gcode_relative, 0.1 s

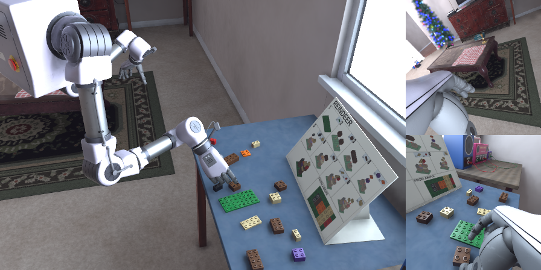R 345 -453 797, 45 -15 -88, -42 -91 -6, 24, tips 15 19 124, 23 74 126, 5 44 74, -11 40 66, -27 38 59. L 520 273 865, 12 1 -99, 4 -100 0, 96, tips 15 12 123, 26 -105 124, 5 -106 125, -16 -106 122, -40 -102 103. Base. Camera -391 -1037 1664, 58 56 -59, 68 -73 -2

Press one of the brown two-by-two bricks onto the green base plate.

T1 G91 G1 X3.1 Y-3.0 Z-7.6 A0.0 B0.0 C0.3 S24.4
